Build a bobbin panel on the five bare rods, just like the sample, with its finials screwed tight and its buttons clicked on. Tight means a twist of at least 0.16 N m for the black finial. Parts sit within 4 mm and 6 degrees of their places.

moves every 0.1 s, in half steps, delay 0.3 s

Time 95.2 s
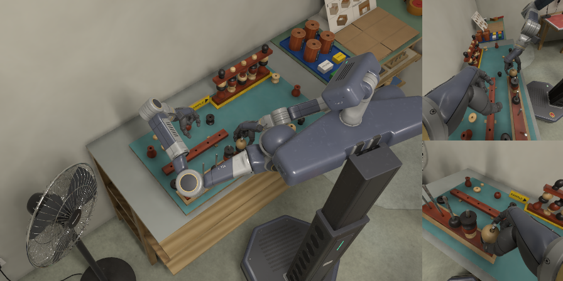C555 R535871512474591469425502567034t515513625i515578626m506545563r490543556l478541551e641827542 L484827496535591479448500415032t515486625i515421626m506456574r490460566l478461560e486803423

R513490513m500500506r500500502l500499504
R529482531501502502500t500501500i500499500m500500505r500500502l500500503
R543482556501508502500r500500502l500500502e554490513
R552486578499518503500e568494509
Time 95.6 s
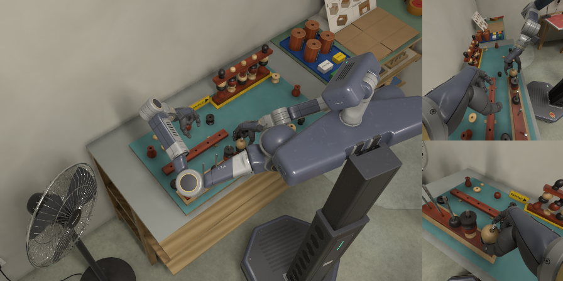C555 R536871513474591469425502567036t515511625i515582625m506543571r490541562l478539556e642827543 L484827496535591479448500415032t515486625i515421626m506456574r490460566l478461560e486803423

R554494589499526506500r500500502e572504497
R550504594500530507500r500500502l501500501e567512486
R545510592500534507500e555516479
R545514592500536507500e546520475
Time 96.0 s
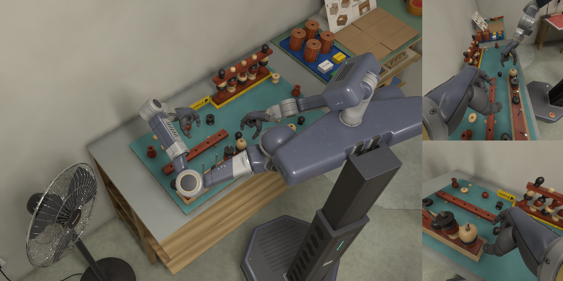C555 R547868532466590473437499577035t515512625i515581625m506543574r490541564l478539558e657826544 L484827497535591479448500415032t515486625i515421626m506456574r490460566l478461560e486803423

R543516589500536507500r500500501e538522474
R541518590500536507500e528522473
R540518588502536506500e518522472
R540518588502538506500e510522475
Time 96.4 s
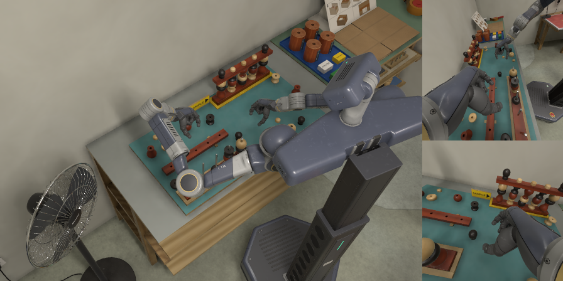C555 R555871551456588482457497590035t515512625i515581625m506543574r490541566l479539559e668830538 L484827496535591479448500415032t515486625i515421626m506456574r490460566l478461560e486803423

R540518588500538507500e505520478
R540518588500536507500e500518481
R537518588500536507500e493516485
R537518588502536506500e487512491
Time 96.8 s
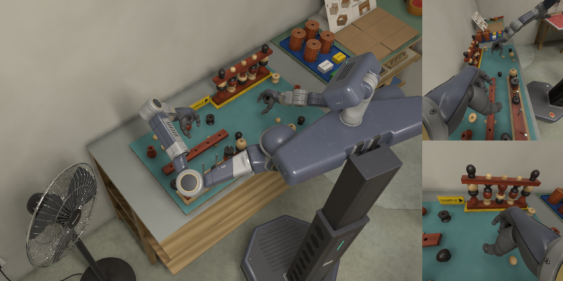C555 R563875572449586496485496599035t515512625i515581625m506543574r490541566l479539559e671835532 L484827496535591479448500415032t515486625i515421626m506456574r490460566l478461560e486803423

R539518587502536506500e482508497
R539518587501538509500e478506502
R537516588501538509500
R537516588502536506500
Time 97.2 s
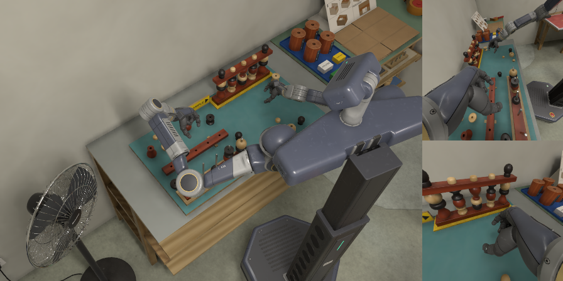C555 R571879592445583510512496599035t515512625i515581625m506543574r490541566l479539559e669838530 L484827496535591479448500415032t515486625i515421626m506456574r490460566l478461560e486803423

R537518588502536506500
R539518587500538507500e458484524
R537516583500536507500e455478529
R534516583502534506500e448474531
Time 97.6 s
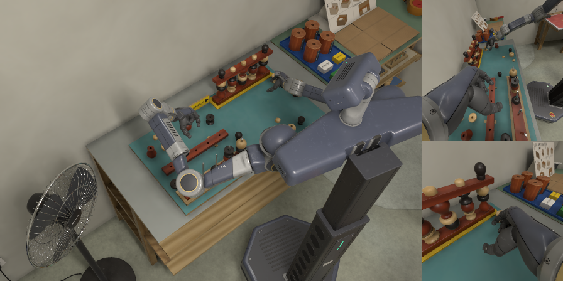C555 R580884615446579528543498590035t515512625i515581625m506543574r490541566l479539559e662838533 L484827496535591479448500415032t515486625i515421626m506456574r490460566l478461560e486803422

R528516565502528506500
R519510545500520504500
R513506525501512502500
R508504512
